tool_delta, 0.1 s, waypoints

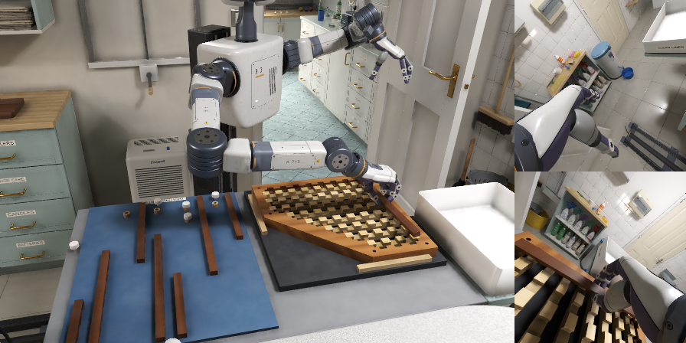R 352 624 997, 30 95 3, 93 -30 22, 13, tips 15 33 124, 23 60 125, 6 61 125, -10 42 56, -22 42 50. L 465 421 1464, 0 100 0, -95 0 31, 96, tips 15 12 123, 21 -106 124, 4 -106 125, -13 -107 122, -28 -104 102. Base. Camera 700, 0 48 88, 100 -1 0

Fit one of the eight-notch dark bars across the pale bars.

R500498509497501502488t502518494i499491497m500491496r500500500l501499501 L500499500 B500500500
